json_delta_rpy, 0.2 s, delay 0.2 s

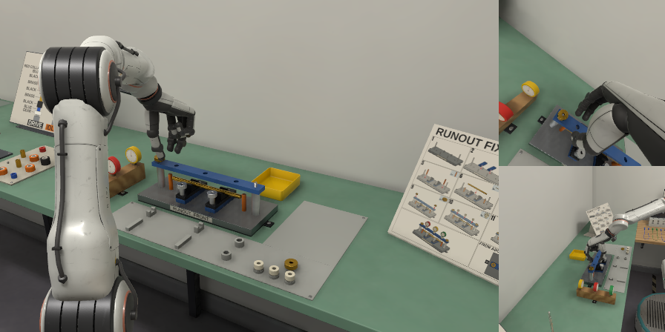R 647 315 134, 0 1 -100, 100 1 1, 37, tips 21 38 176, 34 95 178, 9 96 178, -14 57 93, -31 56 83. Base. Camera -307 -487 651, 79 45 -42, 49 -87 0

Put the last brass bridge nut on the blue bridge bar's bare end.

{"arm": {"position": {"x": -14.3, "y": -47.0, "z": -0.1}, "rotation": {"roll": 0.0, "pitch": 0.2, "yaw": 5.6}, "little": {"little_x": 1.0, "little_y": -1.2, "little_z": 1.0}}}
